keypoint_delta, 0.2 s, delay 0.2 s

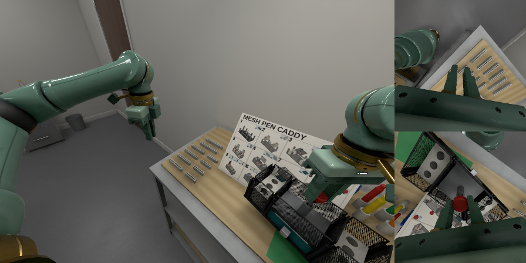R 280 290 169, 0 100 -1, -100 0 1, 28. L -163 270 376, 0 100 0, 22 0 98, 13. Base. Camera 547, 0 56 83, 100 0 0

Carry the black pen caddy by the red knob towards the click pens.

R557532441471501499527501493 L501499498499500501499500501 B500500500
